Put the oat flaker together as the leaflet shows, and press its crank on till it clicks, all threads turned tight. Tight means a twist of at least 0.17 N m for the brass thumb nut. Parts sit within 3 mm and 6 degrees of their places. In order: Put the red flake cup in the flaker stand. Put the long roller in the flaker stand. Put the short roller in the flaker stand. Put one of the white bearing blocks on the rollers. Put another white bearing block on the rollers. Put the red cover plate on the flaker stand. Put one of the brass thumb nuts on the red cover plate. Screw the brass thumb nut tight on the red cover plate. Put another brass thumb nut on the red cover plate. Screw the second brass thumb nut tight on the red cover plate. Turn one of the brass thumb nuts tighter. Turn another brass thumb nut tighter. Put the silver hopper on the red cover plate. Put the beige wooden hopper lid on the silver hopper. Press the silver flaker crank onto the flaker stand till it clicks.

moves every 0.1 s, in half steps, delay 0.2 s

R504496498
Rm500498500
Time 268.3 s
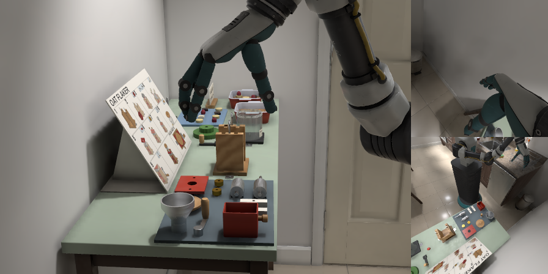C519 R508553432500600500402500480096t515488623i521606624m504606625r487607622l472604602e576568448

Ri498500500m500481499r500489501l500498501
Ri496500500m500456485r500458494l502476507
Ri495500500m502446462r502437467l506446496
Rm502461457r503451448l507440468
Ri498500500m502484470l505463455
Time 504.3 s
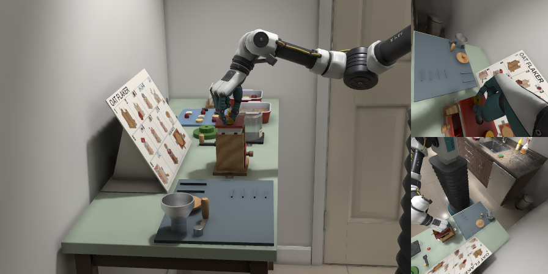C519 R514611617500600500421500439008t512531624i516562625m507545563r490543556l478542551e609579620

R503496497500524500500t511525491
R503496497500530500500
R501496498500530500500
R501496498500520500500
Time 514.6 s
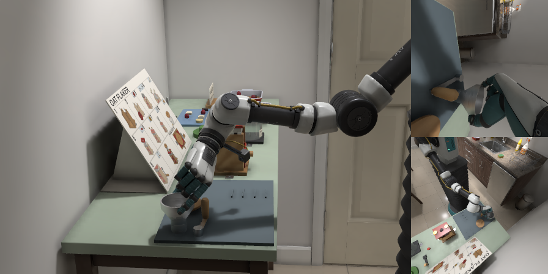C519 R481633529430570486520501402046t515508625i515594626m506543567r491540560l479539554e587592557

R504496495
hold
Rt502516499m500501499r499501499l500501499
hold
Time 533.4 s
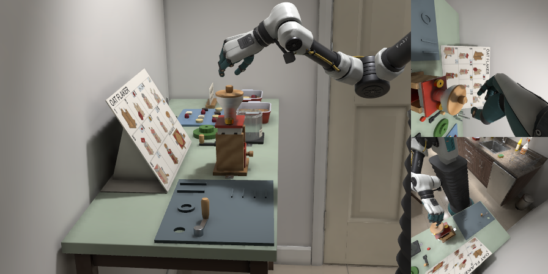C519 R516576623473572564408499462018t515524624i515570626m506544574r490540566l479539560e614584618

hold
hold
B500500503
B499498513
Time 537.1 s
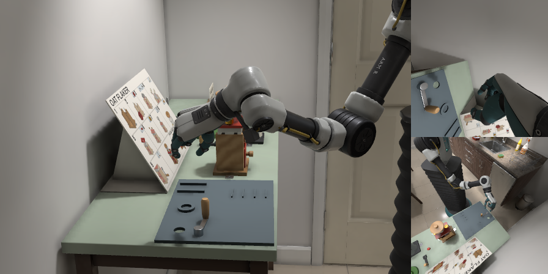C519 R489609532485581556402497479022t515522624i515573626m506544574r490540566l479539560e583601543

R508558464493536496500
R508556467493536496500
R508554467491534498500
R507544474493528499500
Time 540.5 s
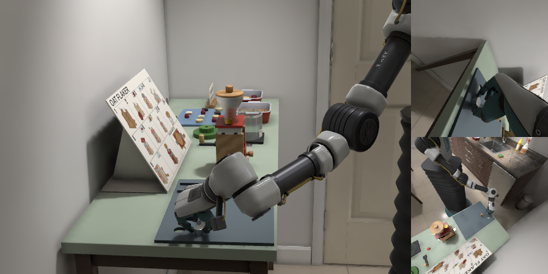C519 R492647521512586549403501523010t515528624i516562626m506544574r490540566l479539560e579593531

Rt501516495i502487495
Rm500500497r500500497l501500497
Rt501515496i502486496m500500497r500500497
Rt501509498i501491497m500500497l501501498
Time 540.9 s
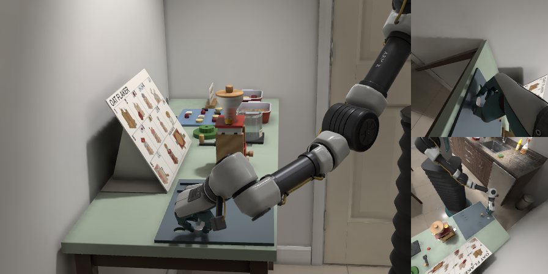C519 R492647521512586549403501523007t515530624i516561625m506544571r490540563l479539556e579593531

Rt501506499i501493498m500500497r500500497l500500498
Rm500500497l500500498
Rm500500497r500500497l500500498
R503484500m500500497r499501498
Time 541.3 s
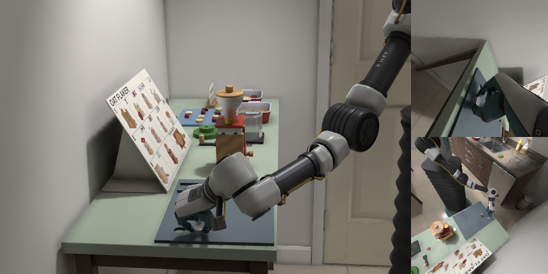C519 R492647521512586549403501523008t515529624i516561625m506544568r491540560l479540554e579593531

R503462500
R504434495t501508498m500500498l500501499
R502410489499500502500
R509406489489498504500r500501499l500501499
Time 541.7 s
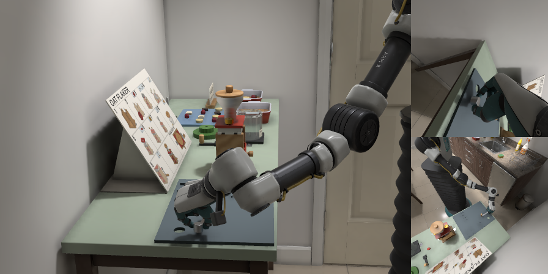C519 R492643521512586549403501523008t515529624i516561625m506544565r490541558l479540552e579593531

R522426496475498507500
R534450506465498509500
R539460510462498510500t500505499i501495499r500502499
R537462509462498510500t500505499i501495499
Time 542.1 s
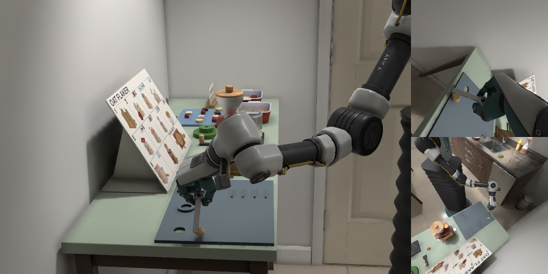C519 R494628519509591540402500522000t516535623i516556624m506544563r490541557l478541551e582596533

R539462507461498508500t500506498i501494498m500501499
R537462506461500511500t500506498i501493497
R539464507461500511500t500507498i501493497
R539466507461498511500i501493497
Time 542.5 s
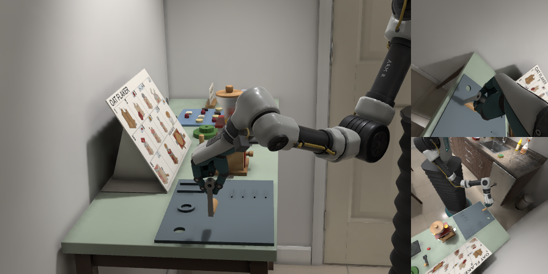C519 R501622520502599514402499521000t516539622i517552623m506545563r490543556l478541551e589603542

R537464509460498510500t501509497i502492497
R537464509460498510500i502491497
R537466509460498510500i501491497
R539468507462498510500t501509497
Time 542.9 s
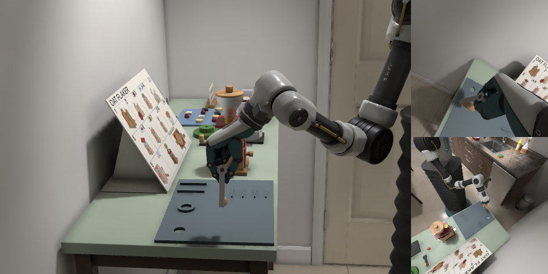C519 R508615521493598484402496521000t516540622i518551623m506545562r490543556l478541551e596610557

R537466506461498511500t501510497i501490496
R537468506461498511500
R536470508462498510500
R533472505467498508500t501511496
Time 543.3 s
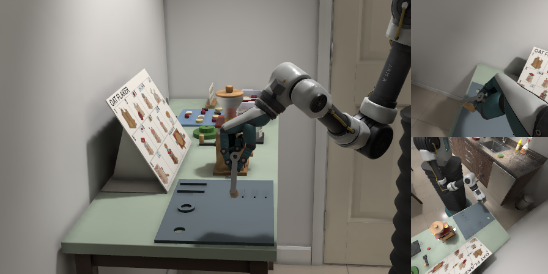C519 R514609521487592462402494520000t516540622i517551623m506545562r490543556l478541551e601611569

R524478503473498506500i502489496
R517486499483498504500
hold
R503496497497500500500t501512496
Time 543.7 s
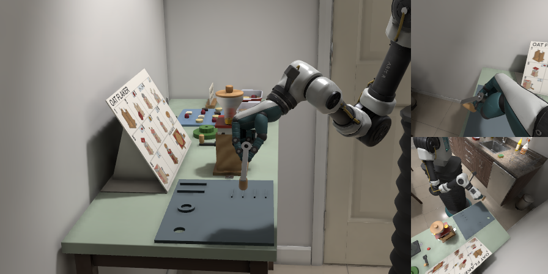C519 R520604522483580443402494520000t516540622i517550624m506545562r490543556l478541551e606609590

Ri502488495
hold
Rt502512496
B499499500
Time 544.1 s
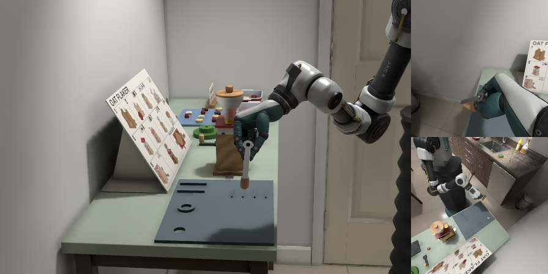C519 R520604522483579442402494520000t515540623i518550624m506545562r490543556l478541551e606608591

B496497500
B492494500
B489491500
B486489500
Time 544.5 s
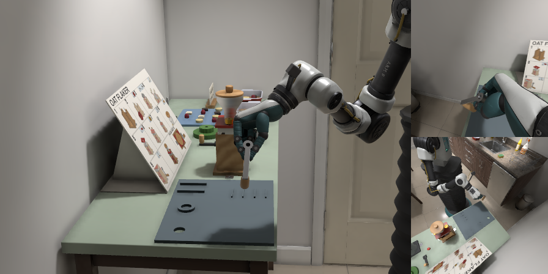C519 R520604523483580442402494520000t516540623i518550624m506545562r490543556l478541551e606608592

Rt501510497i501490496 B484487500
Rt501505498i500495498l500501499 B481484500
Rt501503499i500497499 B478482500
Rt501504499m500500501l501500500 B475480499
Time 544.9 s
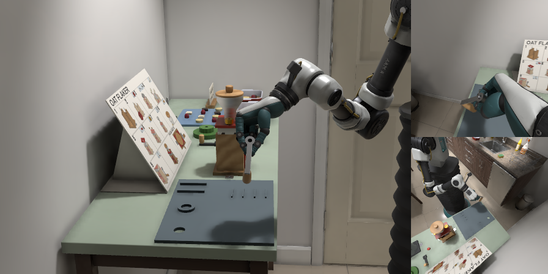C519 R522604532483580442402494520000t516539623i517551624m506545562r490543556l478542551e608608602

Rl500499501 B473479499
B471477500
Rt501506498i501495498 B469475500
Rt501507498i501493498 B468473499
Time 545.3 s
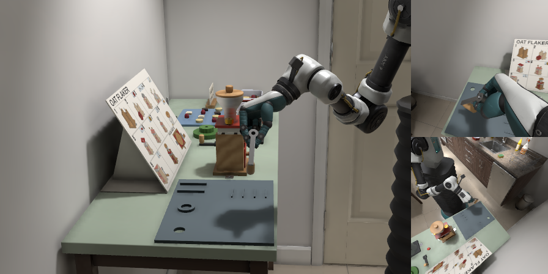C519 R526604547483580442402494521000t516539623i517551624m506545563r490543556l478541551e612608616

Rt501509497i501492497 B465472499
Rl501501500 B464471500
Ri502491496 B463470500
R504496498 B462469499
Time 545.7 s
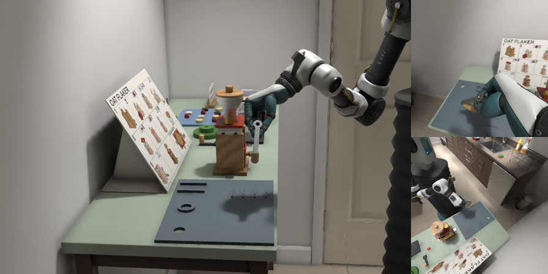C519 R529604563483580442402494521000t515539623i517551624m506545563r490543556l478541551e615608629

B461469499
Ri501492497m500500499 B461469500
Rt502509497 B460468500
B460468500
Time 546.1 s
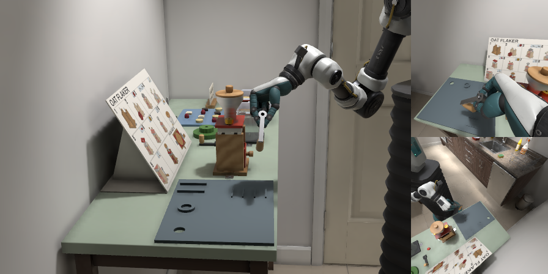C519 R535604586483580442402494521000t515539623i518550624m506545563r490543556l478542551e621608654

B460468499
Rt501505499i500496499 B461468499
Rm500500501 B462469499
B464471500
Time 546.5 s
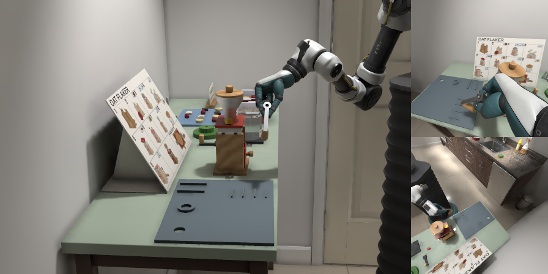C519 R540604605482579442402494521000t516539623i517551624m506545562r490543556l478542551e625608670

B464472500
B466472500
B467473499
B469475499
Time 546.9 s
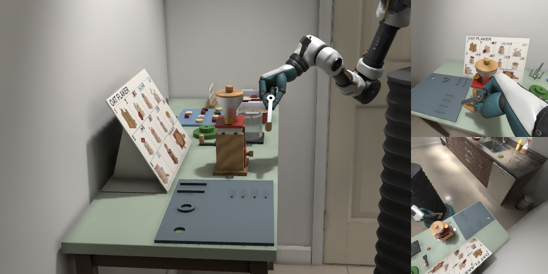C519 R545604624482579442402494521000t516539624i517552625m507545563r490543556l478542551e630608689

B472478500
B474479500
B476481500
B479483500
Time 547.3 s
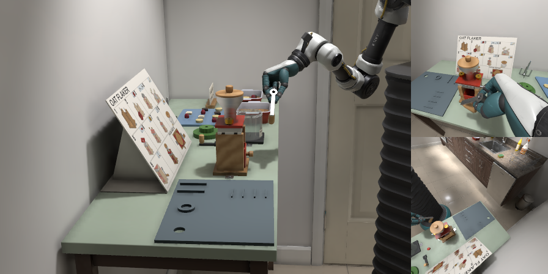C519 R549604641482579442402494521000t516538624i517552625m507545563r490543556l478542551e634608706

B482485500
B484487499
B487490499
B491492500
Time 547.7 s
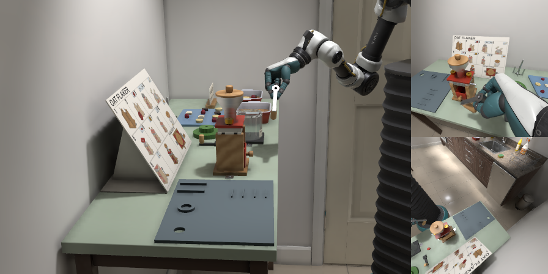C519 R551604651482579442402494521000t516538624i517552625m507545563r490543556l478542551e637609718

B494495500
Rt501505499i501494498l500499500 B496497500
hold
hold
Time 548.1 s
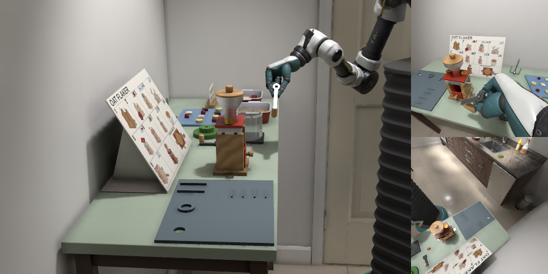C519 R552604656482579442403494521000t516538624i517552625m507545563r490543556l478542551e639609723

hold
R479512500492498501500
R455530503482496500500
R431548506472494499500t501506498i501493497
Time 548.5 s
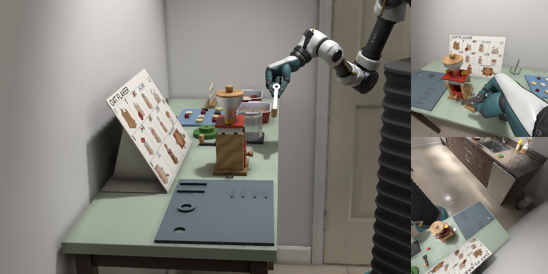C519 R551605656482578440402494521000t516538624i517551625m506545563r490543556l478541551e638608726

R417556507465492501500t501508497i501492496
R410560506462492501500t502510497i502491496l500501500
R413558506463492502500t502511496i502490496
R429546505469494502500t501513495i502488495
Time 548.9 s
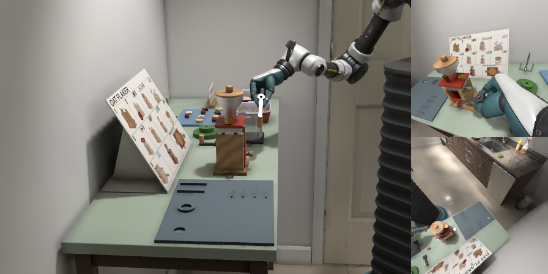C519 R536615657486564424401498517000t516539624i517550624m507545563r490543556l478541551e631600737

R446534504477498502500t501514495i502487494
R470516503486500501500
R489506501
Rt501508498i501492497m500500499
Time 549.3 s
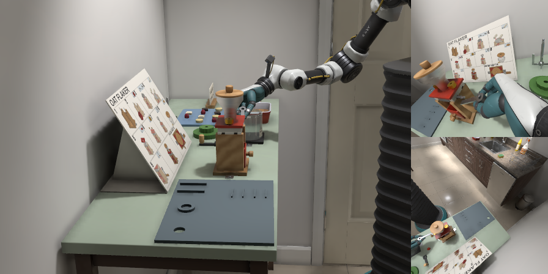C519 R525622657488551415401500514000t516539623i517550624m506546563r490543556l478542551e627600734

Rt501508497
hold
R501496498506500500500
R501496498513500498500
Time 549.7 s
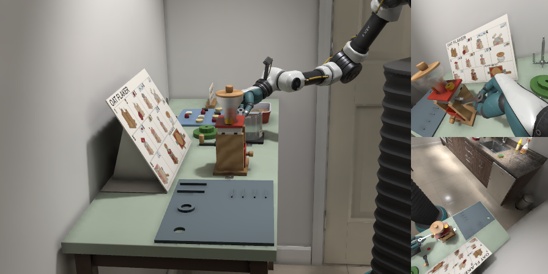C519 R525622658488550414401500514000t516539623i517550624m507546562r490543556l478542551e627600734

R503494500518500497500
R503496500521500497500
R502498501524500497500
R501496498524500497500
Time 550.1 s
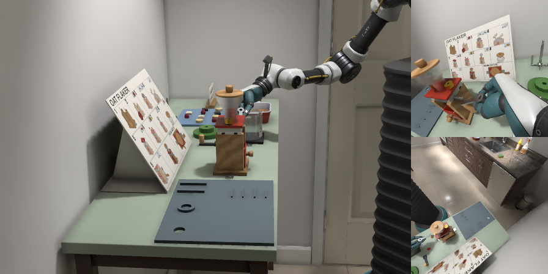C519 R525622658489557419401500514000t516539623i517550624m507546562r490543556l478542551e626600733

R501496498524500497500
R503498500521500497500
R503498500523500498500
R501496498524502500500
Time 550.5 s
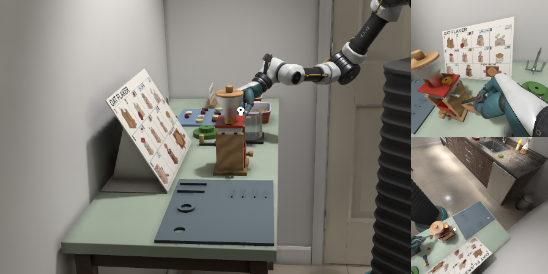C519 R525623659490570429401500514000t516539623i517550624m507546562r490543556l478542551e624601730

R501496496524504503500
R501496493524504505500
R502498491523506510500
R501498490524508513500
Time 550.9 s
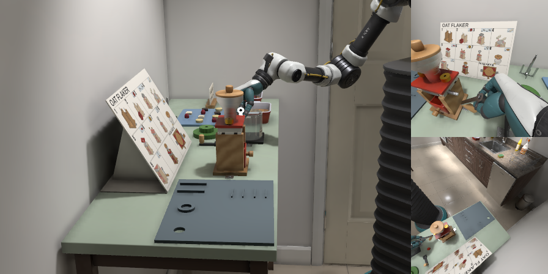C519 R525623659489580441401497516000t516539623i517550624m507546562r490543556l478542551e623603725

R502500491524508513500t501507498i501493497
R501496490524508513500t501505499i501495498
R499498492524510513500
R501498490522510514500i501496499m500499501
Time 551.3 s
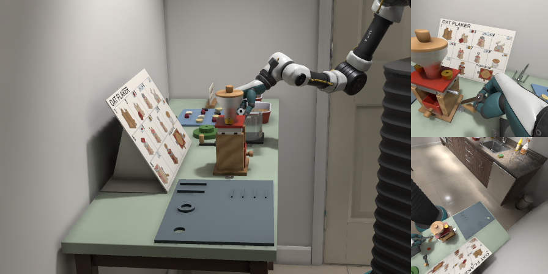C519 R524624658480587455403487519000t515538623i517550624m507546562r490543556l478542551e626607715

R501498490522508514500
R501500490524508513500
R499500492525508514500t502507498i501493497
R501500490522510514500t501509497i501491496
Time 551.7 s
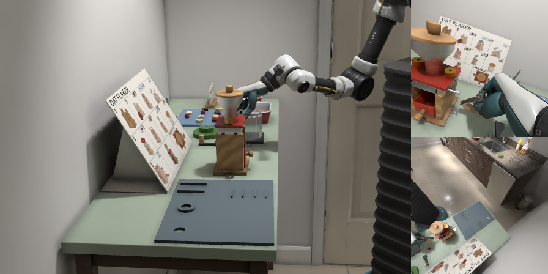C519 R524624657469591471406475522000t516538624i517551625m507545563r490543556l478542551e629610704

R501500490522510514500t501509497i501490496
R501498490522508514500i501491496
R501498490524508513500
R502500491524508513500
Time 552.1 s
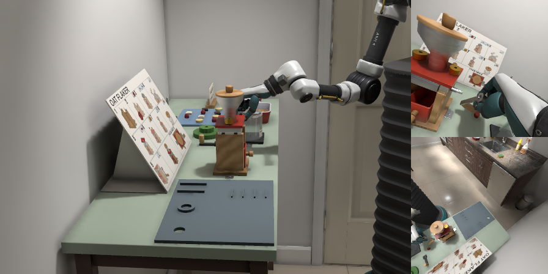C519 R523625656460591487410463523000t516539623i517550624m507545563r490543556l478542551e632611695

R501500490522508514500
R499500492522508514500
R499500492522510514500
R501500490525510514500
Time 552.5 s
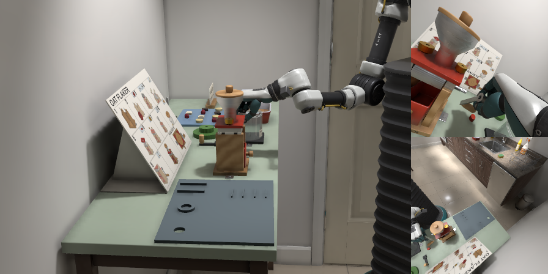C519 R522625655452588504415452521000t516539623i517550624m507545563r490543556l478542551e634611688

R501502490524508513500
R501500493519506511500
R501500496513504509500
hold
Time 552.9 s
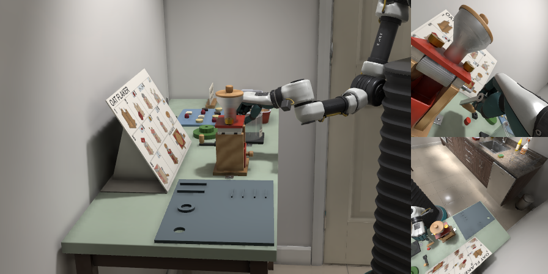C519 R522626654445581521421442518000t516539623i517550624m507545563r490543556l478542551e635611683

R501496498
Rt501509497i501492497
hold
hold
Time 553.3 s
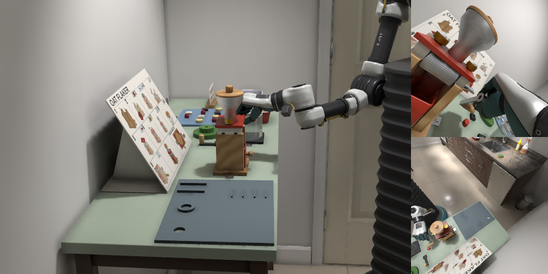C519 R521626654443578525422439516000t516539623i517550624m507545563r490543556l478542551e634610682

R502498491
R502498480
R500498473
R500498476
